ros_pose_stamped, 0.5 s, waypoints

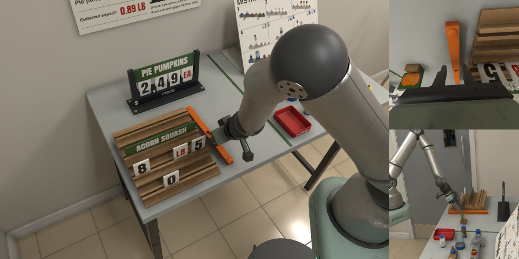R 413 -235 47, 33 -38 -87, 76 65 0, 36. Camera 416 369 807, 8 -63 -77, -98 -17 4
pose: {position: {x: 0.4135, y: -0.2350, z: 0.0466}, orientation: {x: 0.402, y: 0.878, z: -0.109, w: 0.236}}
gripper: {position: 0.0362}

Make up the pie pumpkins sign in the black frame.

pose: {position: {x: 0.4141, y: -0.2352, z: 0.0193}, orientation: {x: 0.402, y: 0.879, z: -0.108, w: 0.233}}
